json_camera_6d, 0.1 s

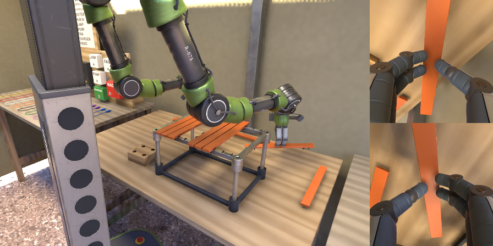R 400 82 1040, 8 92 39, -14 40 -90, 10, tips 0 -14 144, 12 14 146, -12 13 146. L 71 -41 1376, 8 92 38, 11 -39 91, 10, tips 0 13 144, 12 -14 146, -12 -14 146. Base. Camera 557, -1 -92 -38
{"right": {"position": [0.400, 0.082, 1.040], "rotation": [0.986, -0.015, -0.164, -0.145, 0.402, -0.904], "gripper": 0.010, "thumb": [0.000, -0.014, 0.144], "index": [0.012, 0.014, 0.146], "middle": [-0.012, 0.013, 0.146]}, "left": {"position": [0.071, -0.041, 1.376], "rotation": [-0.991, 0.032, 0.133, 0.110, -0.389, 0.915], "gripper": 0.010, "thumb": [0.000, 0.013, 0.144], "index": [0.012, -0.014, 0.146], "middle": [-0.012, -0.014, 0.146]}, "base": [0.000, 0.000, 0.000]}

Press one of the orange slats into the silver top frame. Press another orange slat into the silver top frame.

{"right": {"position": [0.408, 0.064, 1.014], "rotation": [0.931, -0.311, 0.192, 0.309, 0.389, -0.868], "gripper": 0.000, "thumb": [0.000, -0.002, 0.139], "index": [0.012, 0.004, 0.142], "middle": [-0.012, 0.003, 0.142]}, "left": {"position": [0.059, -0.035, 1.340], "rotation": [-0.895, 0.334, -0.297, -0.405, -0.323, 0.855], "gripper": 0.000, "thumb": [0.000, 0.003, 0.139], "index": [0.012, -0.005, 0.142], "middle": [-0.012, -0.005, 0.142]}, "base": [0.000, 0.000, 0.000]}
